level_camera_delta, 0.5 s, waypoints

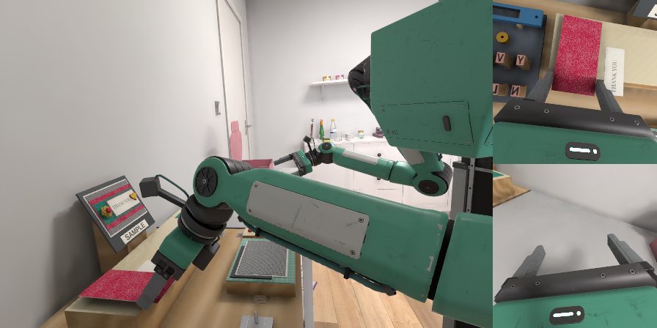R 124 248 1105, -96 28 -3, -14 -38 91, 110. L -159 262 396, -59 79 13, 22 0 98, 74. Base. Camera 354, -1 19 98, 100 7 0

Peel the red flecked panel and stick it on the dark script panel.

R500501500500500500500 L535489524499538499497 B499499500
